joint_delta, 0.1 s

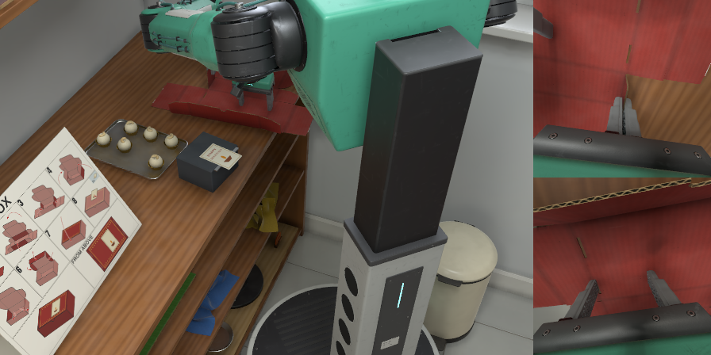R joints 57 2 -95 70 48 -79 113, 561 61 835, 17 -13 -98, 60 80 0, 75. L joints 67 13 -92 46 78 -70 -2, 726 141 867, -1 0 -100, 60 80 0, 2. Torso joints 806. Base. Camera -883 567 1999, 68 -25 -69, -35 -94 -1

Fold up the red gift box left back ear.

R492500496490494514499500 L500529499551486516525503 T499 B500500500
